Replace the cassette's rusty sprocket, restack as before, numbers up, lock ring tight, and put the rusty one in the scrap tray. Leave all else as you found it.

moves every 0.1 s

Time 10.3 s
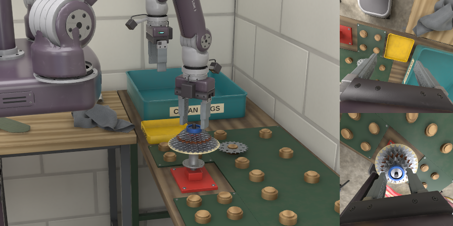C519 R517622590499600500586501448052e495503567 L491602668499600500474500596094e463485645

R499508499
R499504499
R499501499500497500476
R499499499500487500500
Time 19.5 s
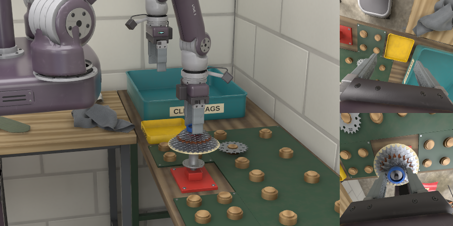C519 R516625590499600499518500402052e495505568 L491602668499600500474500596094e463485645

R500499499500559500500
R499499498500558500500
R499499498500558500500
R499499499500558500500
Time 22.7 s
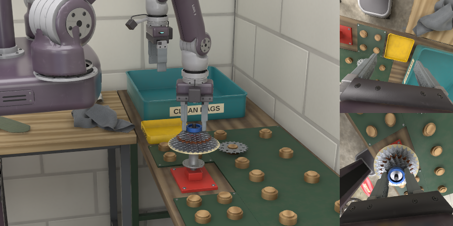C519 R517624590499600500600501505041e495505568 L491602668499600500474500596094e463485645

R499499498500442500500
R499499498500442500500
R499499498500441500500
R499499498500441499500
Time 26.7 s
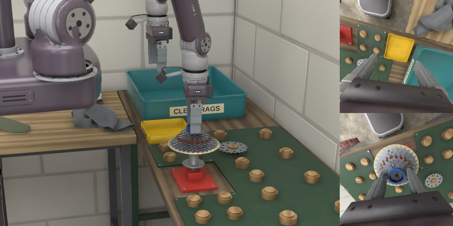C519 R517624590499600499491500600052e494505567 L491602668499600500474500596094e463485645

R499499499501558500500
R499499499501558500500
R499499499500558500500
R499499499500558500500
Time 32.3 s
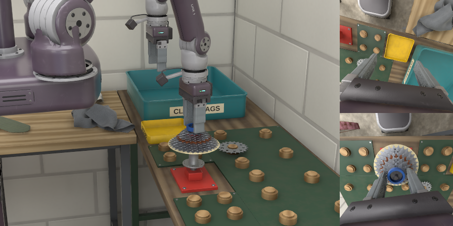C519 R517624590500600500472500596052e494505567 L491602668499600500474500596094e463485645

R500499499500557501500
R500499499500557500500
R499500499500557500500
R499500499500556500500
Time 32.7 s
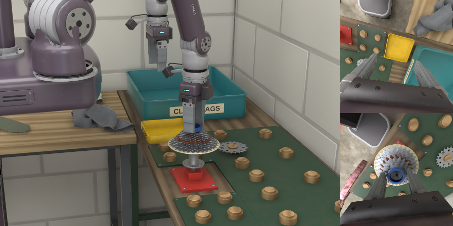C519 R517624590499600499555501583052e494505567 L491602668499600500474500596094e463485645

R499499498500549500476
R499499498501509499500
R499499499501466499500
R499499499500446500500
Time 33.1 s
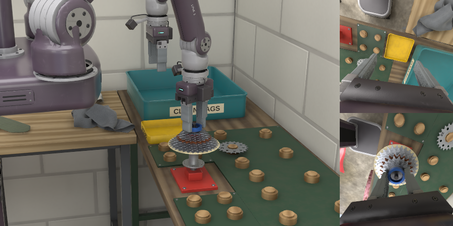C519 R517624590499600500568501573041e494505567 L491603668499600500474500596094e463485645

R499499499500442500500
R499499499500443499500
R499499499500443499500
R499499499500443500500
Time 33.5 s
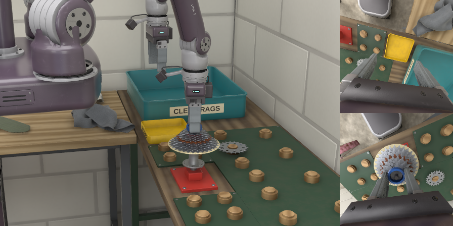C519 R517624590499600500487500599041e494505567 L491602668499600500474500596094e463485645

R499499499500443500500
R499499499500443500500
R499499499500443500500
R499499499500444500500
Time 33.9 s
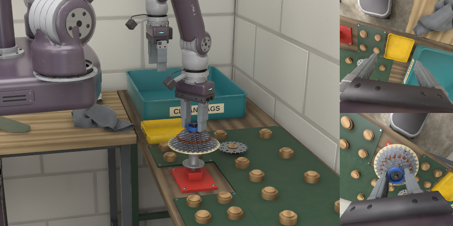C519 R517624590499600500416499554041e494505567 L491602668499600500474500596094e463485645

R499499499500443500500
R499499499500443499500
R499499499500443499500
R499499499500443500500
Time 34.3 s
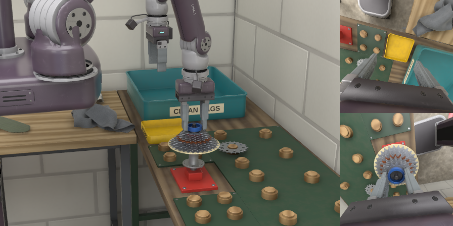C519 R517624590499600500404499470041e494505567 L491602668499600500474500596094e463485645

R499499499500443500500
R499499499501443499500
R499499499501444499500
R499498499500444500500
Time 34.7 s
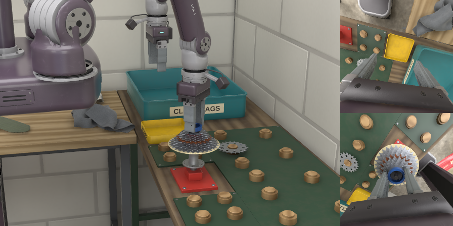C519 R517624590500600500461500408041e494505566 L491602668499600500474500596094e463485645

R499498499500444500500
R499498499500443500500
R499498499500447500500
R499498499500468500500
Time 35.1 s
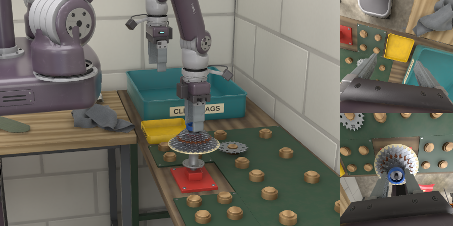C519 R517623590499600499543500410041e494505566 L491602668499600500474500596094e463485645

R499499499501489500500
hold
R500499498
hold
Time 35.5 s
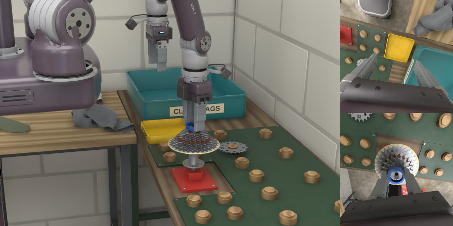C519 R517623590499600500552501415041e494505566 L491602668499600500474500596094e463485645

R499497499
R499489499
R501481497500503499500
R509477488499515500500
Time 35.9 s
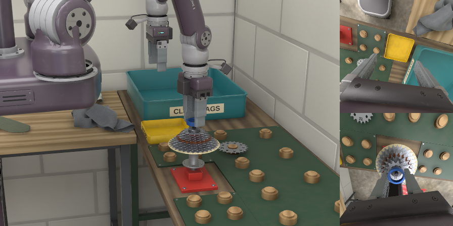C519 R517619590500600500550501414041e493501565 L491603668499600500474500596094e463485645

R518478479499528500500
R527486470500541500500
R533495465500549500500
R535499463499551500500
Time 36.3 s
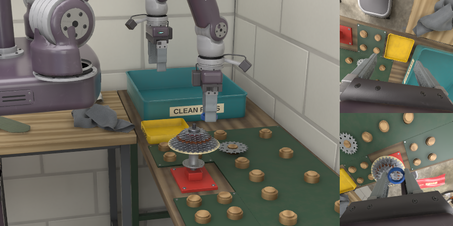C519 R528613579499600501495501400041e497497556 L491602668499600500474500596094e463485645

R534501463499552500500
R531504466499553499500
R527508469499553499500
R524513472500553499500
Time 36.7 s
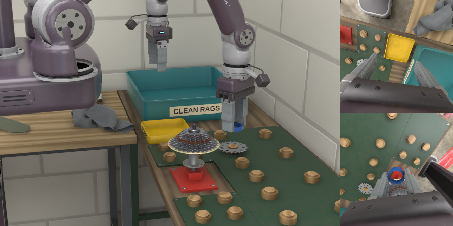C519 R542615565499600500425499433041e506501547 L491602668499600500474500596094e463485645

R522518476500553499500
R519522480500552500500
R516527483500552500500
R512532485500553499500
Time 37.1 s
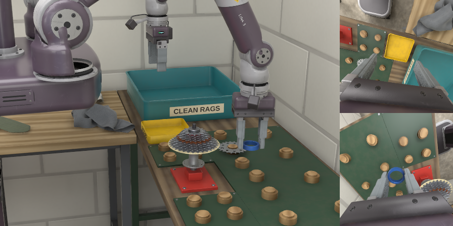C519 R550625556498600500400498507041e513511542 L491602668499600500474500596094e463485645

R509535489499552499500
R506539492500552499500
R503542495500552499500
R501543497500550499500
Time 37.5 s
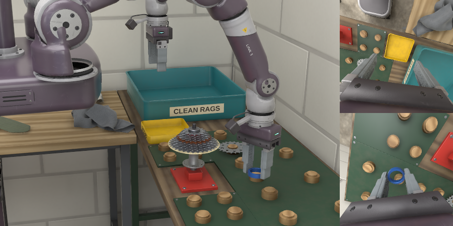C519 R554642552498600499435500576041e518526541 L491602668499600500474500596094e463485645

R500542499500543499500
R499535499501525499500
R499527499501509499500
R499518499500502499500
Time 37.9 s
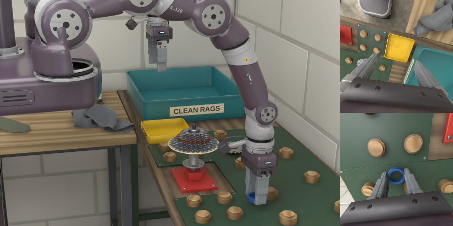C519 R554657552499600500471500596041e520541541 L491602668499600500474500596094e463485645

R499510500
R499504500
hold
hold
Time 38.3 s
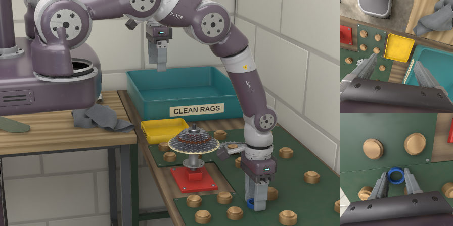C519 R554661552499600499472500596041e520543542 L491602668499600500474500596094e463485645

hold
R499499499500500500515
hold
hold
hold
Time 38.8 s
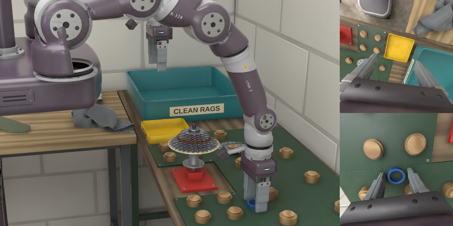C519 R554660552499600499472500596056e520543542 L491602668499600500474500596094e463485645

R499493500
R499482500
R499468499
R499455499
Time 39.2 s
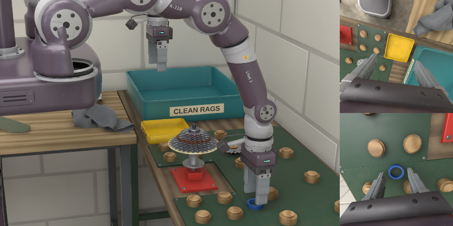C519 R554653552500600499472500596056e519536542 L491602668499600500474500596094e463485645

R497444501
R494438505
R487438512500500501538
R479443520
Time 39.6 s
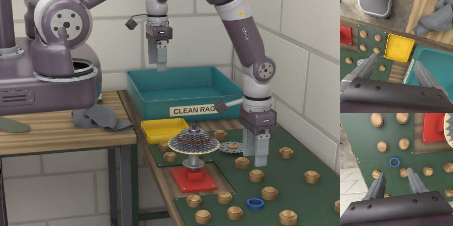C519 R551627555500600500472500596056e514513542 L491602668499600500474500596094e463485645

R470455530
R461469539
R455483544
R453493546
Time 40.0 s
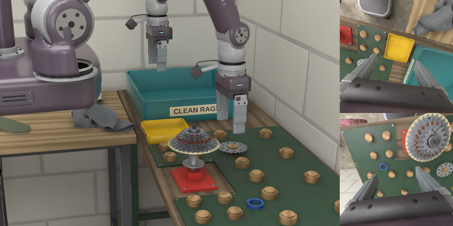C519 R536613571500600499472501596094e501499551 L491602668499600500474500596094e463485645

R455499544
R460502538
R470506529
R480510519502500501500
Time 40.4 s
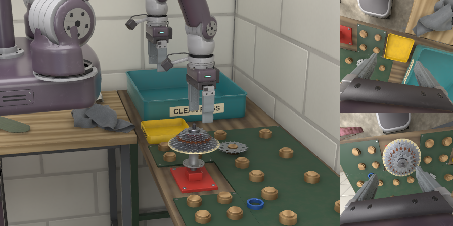C519 R519614587500600498472502596094e492498562 L491602668499600500474500596094e463485645

R489510510
R495505503
hold
hold
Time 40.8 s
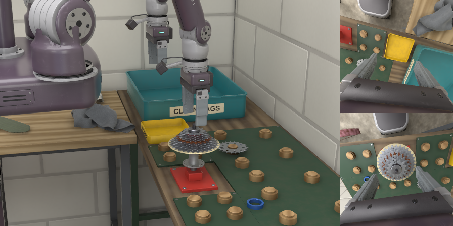C519 R517617590499600500472500596094e492500564 L491602668499600500474500596094e463485645

hold
R499506499500500500496
R500514499
R500520499
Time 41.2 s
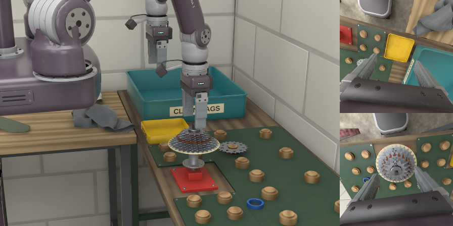C519 R517620590499600500472500596090e493503565 L491602668499600500474500596094e463485645

R500521499
R499517498
R499511498
R498508498
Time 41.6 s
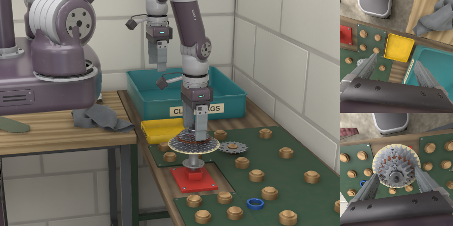C519 R517628590499600499472500596090e495509567 L491602668499600500474500596094e463485645

R499505499
R499502500
hold
hold
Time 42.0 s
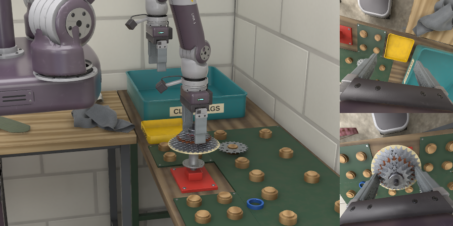C519 R517630590499600500472500596090e495510568 L491602668499600500474500596094e463485645

hold
R500499498500500500482
hold
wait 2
R499498499
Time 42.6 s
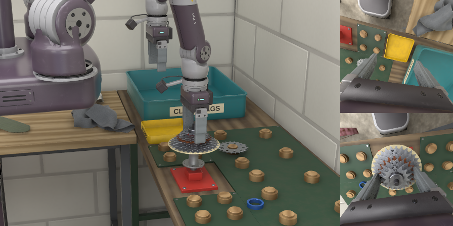C519 R517630590499600500472500596084e495510568 L491602668499600500474500596094e463485645

R499495499
R499492499
R499491499
R500491499
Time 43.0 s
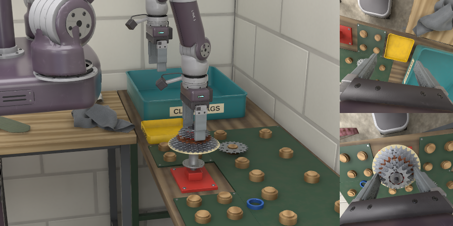C519 R517627590499600500472500596084e494508567 L491602668499600500474500596094e463485645

R500492499
R499492498
R499492498
R499493499
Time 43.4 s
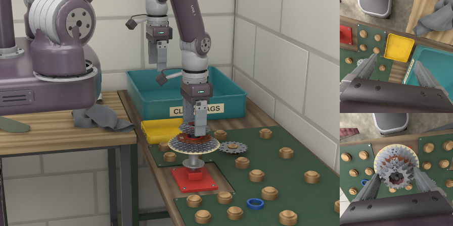C519 R517624590499600500472500596084e494506566 L491602668499600500474500596094e463485645

hold
hold
hold
R500489499 L502500490
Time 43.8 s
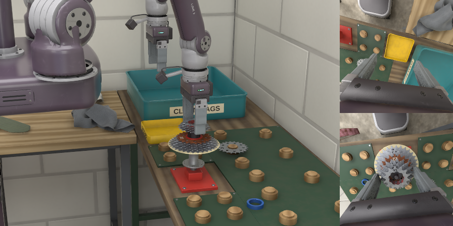C519 R517623590499600499472500596084e493505566 L491603668499600500473500596094e463485645

R502479497 L506502479
R510476490 L510503467
R521477483 L513504457500501500500
R530485476 L516505447
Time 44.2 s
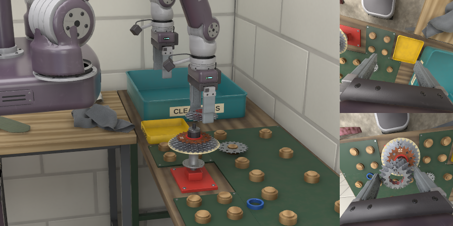C519 R521614587499600500471500596084e494499561 L495604656499600500474500597094e467485638

R536494472 L520507440
R538499470 L520508438499501500500
R538498471 L519508438
R537499471 L519507437499501499500
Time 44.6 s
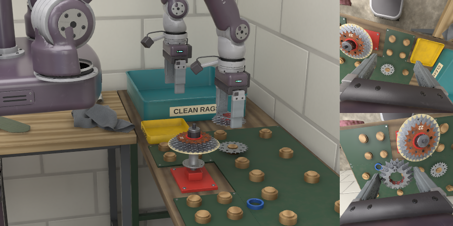C519 R540613573498600500472499596084e502500552 L505608626498600501475499597094e475487622

R537499471 L519507437
R538499470 L519507437498501499500
R537499471 L518507441
R536499472499500499500 L516509448498501500500
